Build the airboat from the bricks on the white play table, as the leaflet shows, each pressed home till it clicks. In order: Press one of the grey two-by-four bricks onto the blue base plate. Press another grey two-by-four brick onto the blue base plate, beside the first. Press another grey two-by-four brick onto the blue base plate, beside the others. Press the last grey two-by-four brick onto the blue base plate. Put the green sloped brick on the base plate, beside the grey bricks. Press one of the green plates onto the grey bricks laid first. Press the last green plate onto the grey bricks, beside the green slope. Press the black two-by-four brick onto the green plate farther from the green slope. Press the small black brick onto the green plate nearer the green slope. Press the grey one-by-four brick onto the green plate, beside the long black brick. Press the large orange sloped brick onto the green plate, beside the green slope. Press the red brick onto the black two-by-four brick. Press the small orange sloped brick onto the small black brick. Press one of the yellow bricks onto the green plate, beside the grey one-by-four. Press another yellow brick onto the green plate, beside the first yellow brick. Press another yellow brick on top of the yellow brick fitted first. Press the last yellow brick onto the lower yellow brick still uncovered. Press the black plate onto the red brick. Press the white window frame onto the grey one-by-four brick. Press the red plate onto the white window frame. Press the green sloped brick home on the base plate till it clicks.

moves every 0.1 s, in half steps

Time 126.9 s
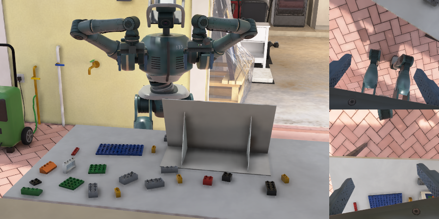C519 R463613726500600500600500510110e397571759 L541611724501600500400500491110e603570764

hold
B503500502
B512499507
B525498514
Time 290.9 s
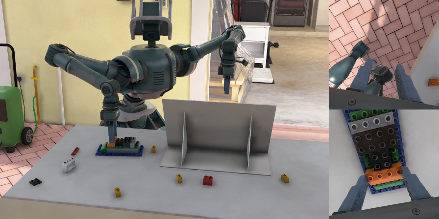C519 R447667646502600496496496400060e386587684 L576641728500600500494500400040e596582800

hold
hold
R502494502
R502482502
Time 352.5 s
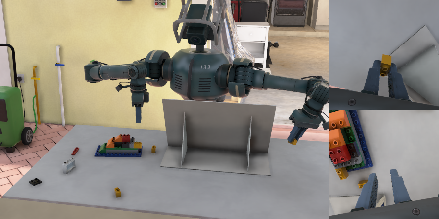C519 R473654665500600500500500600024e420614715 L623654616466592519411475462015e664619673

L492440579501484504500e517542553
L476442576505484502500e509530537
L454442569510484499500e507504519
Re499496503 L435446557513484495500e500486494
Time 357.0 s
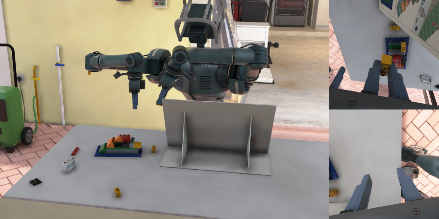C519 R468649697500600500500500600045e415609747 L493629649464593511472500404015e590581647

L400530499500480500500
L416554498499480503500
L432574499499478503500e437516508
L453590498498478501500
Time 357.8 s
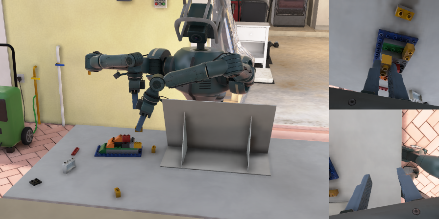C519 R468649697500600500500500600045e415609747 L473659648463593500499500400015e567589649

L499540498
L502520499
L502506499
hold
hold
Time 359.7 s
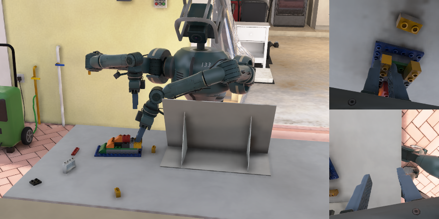C519 R468649697500600500500500600045e415609747 L473671649462593500500500400015e564595648

hold
hold
hold
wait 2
L500502500500500500510
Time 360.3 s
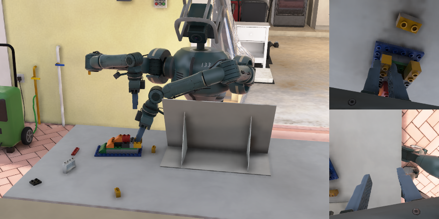C519 R468649697500600500500500600045e415609747 L473670649463593501499501400015e564595648

L500502500500500500509
hold
hold
L500496500
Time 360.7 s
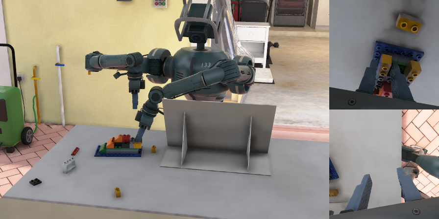C519 R468649697500600500500500600045e415609747 L473671649463593501499501400024e564595648

L500478500
L502456499
L506444500499500492500
L512444498498502482500
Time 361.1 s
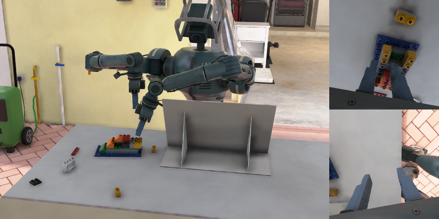C519 R468649697500600500500500600045e415609747 L474661648467594500499500400024e565591649

L528458494497504473500e484468521
L542478492497506467521
L550496486498506465500
L550510486498506465500
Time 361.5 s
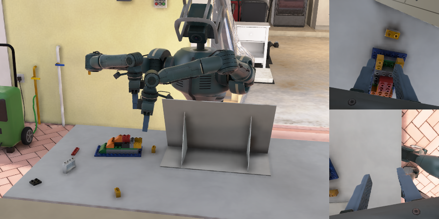C519 R468649697500600500500500600045e415609747 L482657646490600499495499400038e561587652

L545524488498506465500
L534536494498506465500
L522544496499506466500
L516546497500504470500
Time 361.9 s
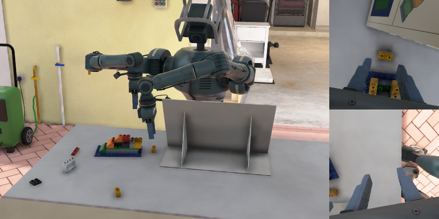C519 R468649697500600500500500600045e415609747 L489665645515599498491500400045e554591655

L508542497500502481500
L502534499
L500520500
hold
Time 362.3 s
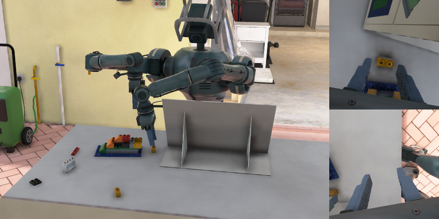C519 R468649697500600500500500600045e415609747 L490671645521598498490500400045e549596656

hold
hold
R480488509 L501510497
R458480519 L502522495500498500500
R430484531 L503528497
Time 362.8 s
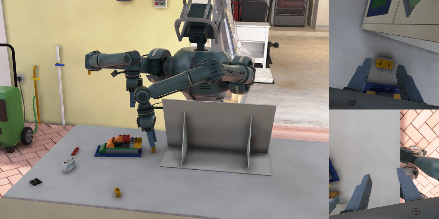C519 R463647699500600500500500600045e414609752 L490673644521598498491500400045e549597655

R412492540 L502528499
R408500541 L500526500
R420506537 L500520500500500500460
R442514527 L500510500500500500460
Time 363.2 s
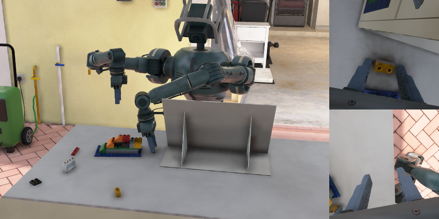C519 R445646707500600500500500600045e413612771 L490679644521598498491500400043e549600655

R462516518 L500504500500500500460
R482512509 L500500500500500500466
hold
hold
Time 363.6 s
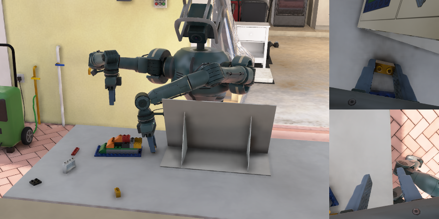C519 R440649709500600500500500600045e414613776 L490679644521598498491500400031e549600655

L500496500
L500476500
L500452500
L500434500500506500500
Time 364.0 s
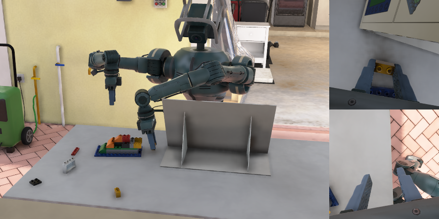C519 R440649709500600500500500600045e414613776 L490674644521598498491500400031e550598655

L499432498500514500500
L499448498500524500500
L499468498500532500500e505476507
L497476497500538500500
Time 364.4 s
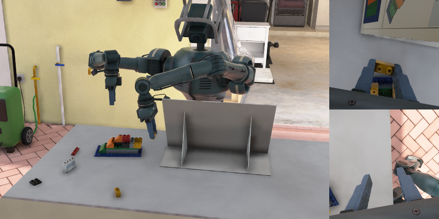C519 R440649709500600500500500600045e414613776 L490663644520598495475500403031e551591656

L492478496500538500500
L492478494500538500500
L490482495500538500500
L487482494500538500500
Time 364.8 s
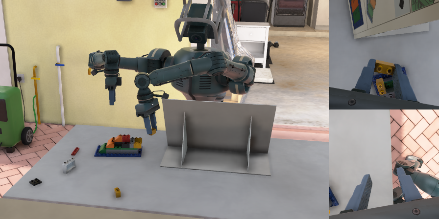C519 R440649709500600500500500600045e414613776 L488658643518598489448500414031e552589657

L483484493500538500500
L481488490500538500500
L480492490501538502500
L478494491501538502500
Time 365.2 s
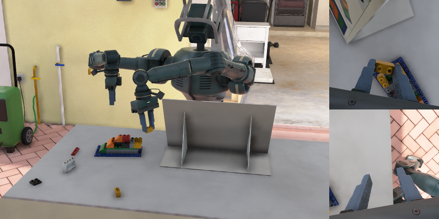C519 R440649709500600500500500600045e414613776 L485655641514598485426500432031e550590658

L478498491498538501500
L478500491498538501500
L475502490500538500500
L475504490500538500500
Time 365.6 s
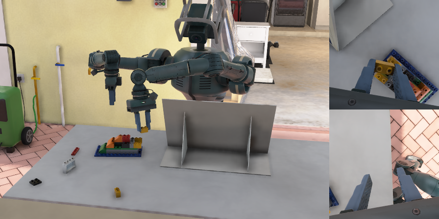C519 R440649709500600500500500600045e414613776 L480655639509598481410500456031e548592659

L478506491500536500500
L480510492501538502500
L483512493499538503500
L485516495498538501500
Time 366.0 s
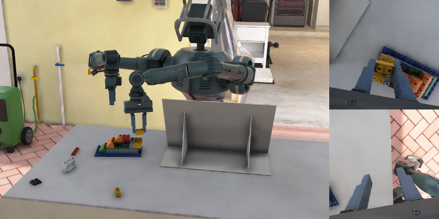C519 R440649709500600500500500600045e414613776 L475657637503598480402500483031e547594658

L489522498500536500500
L493528498500522500500
L499530498500510500500
L500520500
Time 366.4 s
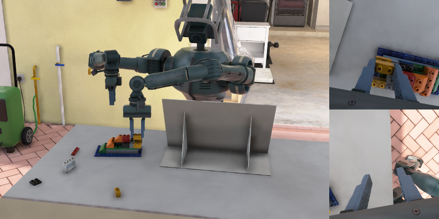C519 R440649709500600500500500600045e414613776 L474662637500598479400500501031e547597657

hold
hold
L500506500
L499512498
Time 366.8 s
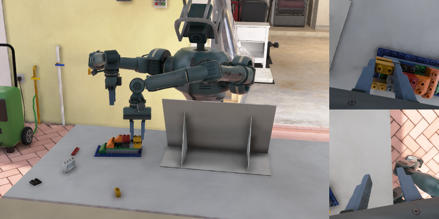C519 R440649709500600500500500600045e414613776 L474664637500598479400500501031e547598657

L499514498499500498500
L500512500
L500516500
L500522500
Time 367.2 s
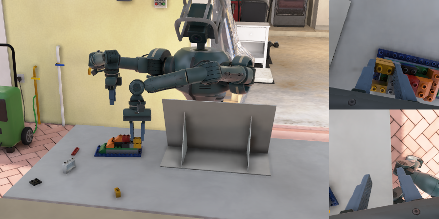C519 R441648710500600500500500600045e414613776 L474666636501598479400501501031e547599657

L500516500
L500500500e501494502
Le499494503
hold
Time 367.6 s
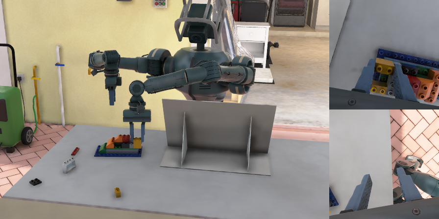C519 R440649709500600500500500600045e414614776 L474666636501598479400501501031e546599657

hold
hold
L500502500500500500510
L500502500500500500509
hold
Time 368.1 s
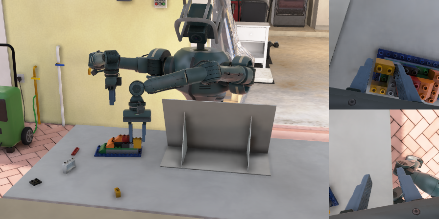C519 R440649709500600500500500600045e414613776 L474666636501598479400501501040e546599657

hold
L500496500
L501478502
L503454503503500501500
L516434509504500501500
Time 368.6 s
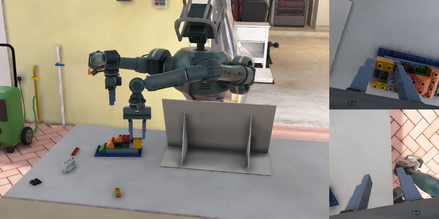C519 R440649709500600500500500600045e414613776 L474662637500598479400501501040e547596657

L536428517506500500500
L559440530508500499500
L578462540508500499500
L588482545508500499500
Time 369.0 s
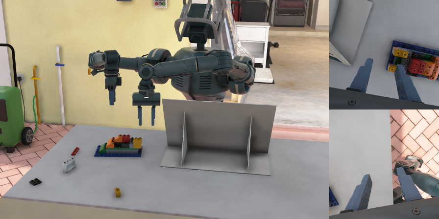C519 R440649709500600500500500600045e414613776 L485650642500599484400500501040e560587653

L592494544508500499500e587468476
L596498538510500499500e588474479
L600500530510498499500
L600502520510498499500
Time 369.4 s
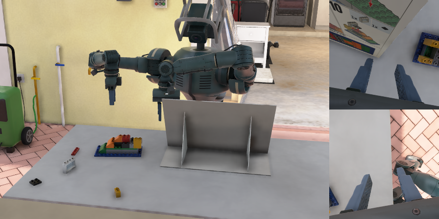C519 R440649709500600500500500600045e414613776 L505648650500599490400500501040e579581648

L601502509510500499500
L599502497508500499500
L597504487508500499500e601510498
L586506484508500499500e588512503
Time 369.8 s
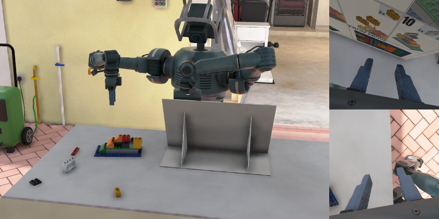C519 R440649709500600500500500600045e414613776 L524649651500600495400500501040e601582646

L571508485508500499500e573516504
L551514488
L531516491504500499500
L516512497
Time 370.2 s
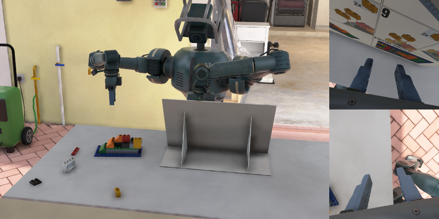C519 R440649709500600500500500600045e414613776 L538651648500600500400500501040e612586647

hold
hold
hold
B500499502
B499496508
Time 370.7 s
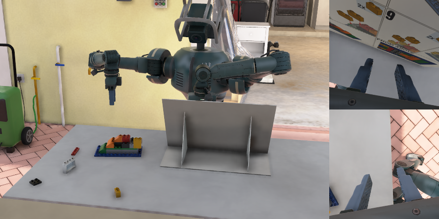C519 R440649709500600500500500600045e413613776 L539652648500600500400500501040e613586647

B498492517
B497487527
B496483536
B495479544
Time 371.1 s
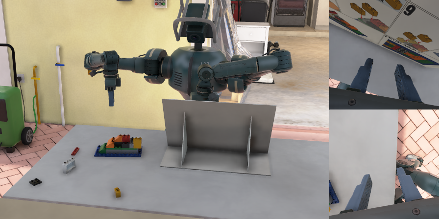C519 R440649705500600500493500600045e408613769 L542652651500600500400500493040e616586655

B495475552
B494471559
B494468565
B493466570
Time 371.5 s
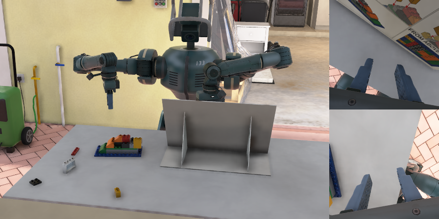C519 R439649695500600500478500598045e397613752 L548652657500600500402500479040e622586675

B493465574
B493463577
B493462580
B493461581
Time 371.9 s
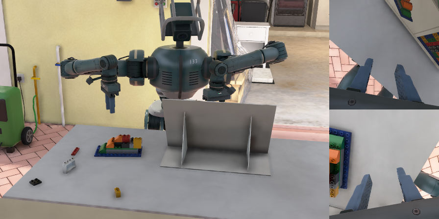C519 R441649679500600500454500589045e387613726 L557652670500600500411500455040e624586703

B493461582
B493461580
B493462577
B493464574
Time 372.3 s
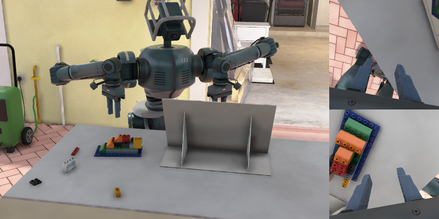C519 R447649665500600500434500576045e383613698 L562652684500600500424500435040e618586732

B493467570
B494470564
B494472559
B495475552
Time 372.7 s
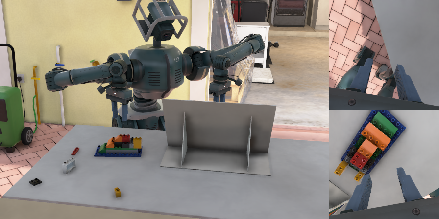C519 R455649655500600500421500561045e385613674 L563652695500600500438500421040e609586754

B495479544
B496483535
B497487527
B498491519
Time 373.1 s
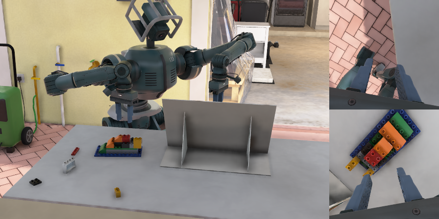C519 R459649650500600500415500553045e389613661 L563652702500600500447500415040e602586765

B499496509
hold
hold
hold
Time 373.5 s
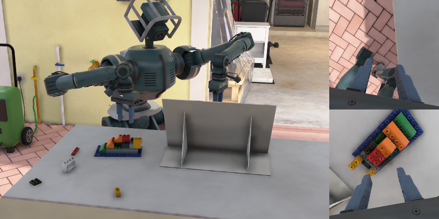C519 R460649649500600500414500551045e389613660 L563652703500600500449500414040e601586767

hold
E496500
E478500
E448500
E414500
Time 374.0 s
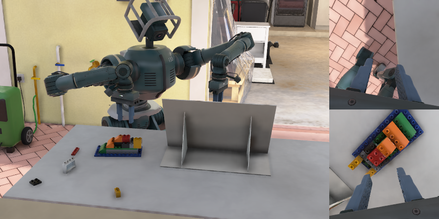C519 R460649649500600500414500551045e389613660 L563652703500600500449500414040e601586767

E385500
E366500
E363500
E375500
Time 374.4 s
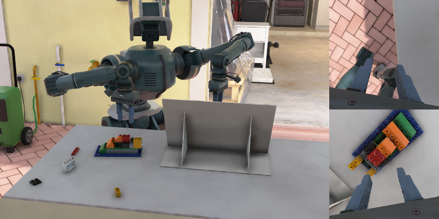C519 R460649649500600500414500551045e389613660 L563652703500600500449500414040e601586767

E400500
E437500
hold
hold
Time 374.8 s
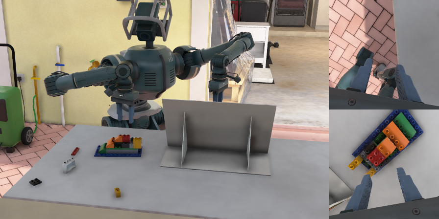C519 R460649649500600500414500551045e389613660 L563652703500600500449500414040e601586767

hold
hold
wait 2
R499500473498494499500
R499500442494488500500
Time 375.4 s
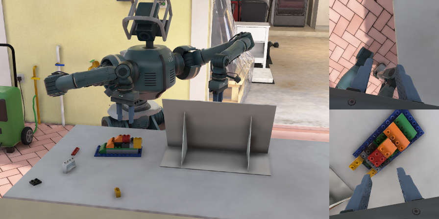C519 R460648647500600499413501549045e389613660 L563652703500600500449500414040e601586767

R500500415491482498500
R502500398489476499484
R500502388487474499500
R499502386487474497500
